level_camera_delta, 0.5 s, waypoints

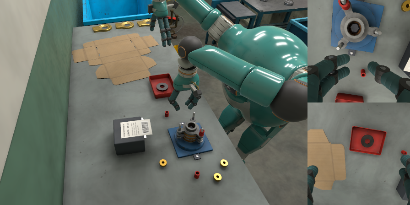R 17 443 874, 0 100 0, 41 0 -91, 126, tips 0 -75 146, 12 74 147, -12 74 147. L 102 567 566, 0 100 -1, -94 -1 -35, 28, tips 0 23 146, 12 -22 146, -12 -22 147. Base. Camera 715, -1 70 72, 100 1 0

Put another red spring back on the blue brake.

R500500500 L446544576501513501501t500500500i500500500m500501500 B500500500
